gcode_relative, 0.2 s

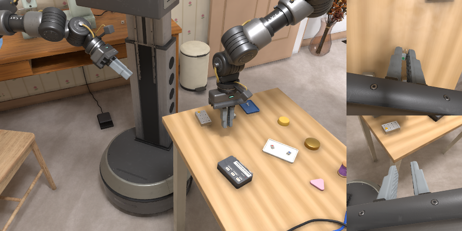R 292 124 175, -4 80 -60, 90 29 33, 23. L 279 481 68, 15 13 -98, 65 -76 -1, 10. Camera 1016 612 714, -70 -31 -64, -40 92 0

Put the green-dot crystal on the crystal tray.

T1 G91 G1 X-0.1 Y0.1 Z0.0
T2 G91 G1 X-0.3 Y45.5 Z-2.1 A0.1 B-0.3 C7.2 S0.2
